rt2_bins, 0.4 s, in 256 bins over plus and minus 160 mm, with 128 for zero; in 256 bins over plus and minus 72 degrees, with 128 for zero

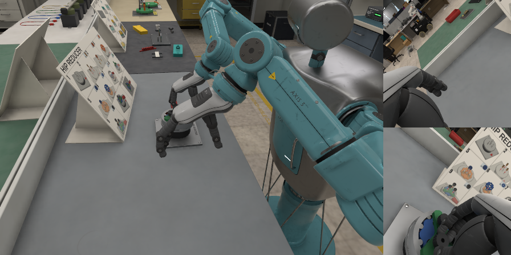R 506 -86 950, -1 1 -100, 97 -25 -1, 15, tips 13 32 124, 24 63 125, 6 61 124. L 540 232 1062, 1 0 -100, -100 0 -1, 96, tips 15 12 123, 21 -106 124, 4 -106 125. Base. Camera 620 642 1409, -16 -80 -58, -99 17 3

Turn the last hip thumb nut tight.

0 127 128 128 128 128 76 254 129 128 128 128 128 128 128 128 128 128 128 128 128 128 128 0 128 128 128 128 128 128 128 128 128 128 128 128
